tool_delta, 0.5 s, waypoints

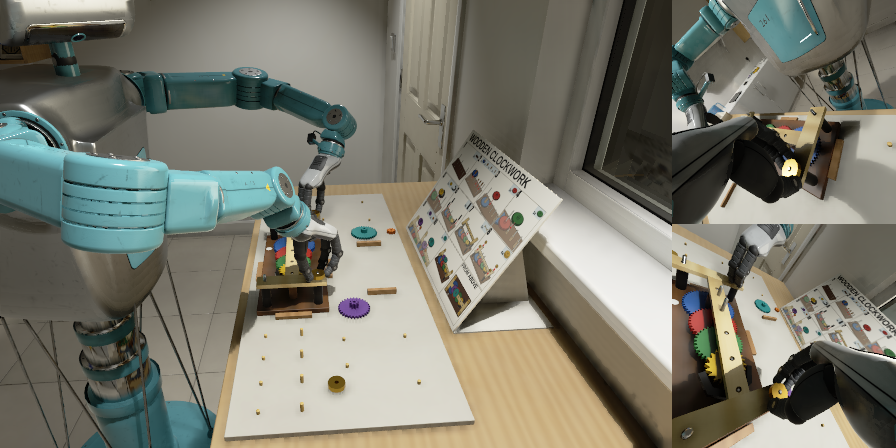R -42 471 730, -1 100 0, 76 1 65, 19, tips 15 31 124, 25 63 125, 6 65 126. L -58 472 999, 1 100 -1, 50 0 86, 19, tips 15 -28 124, 24 -62 125, 6 -61 125. Base. Camera 564, 0 45 89, 100 1 0

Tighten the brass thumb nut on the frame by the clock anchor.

R497501499499500608485t502515496i498492498m500490497 L501501500500501607485t501487496i498509497m500508497 B500500500
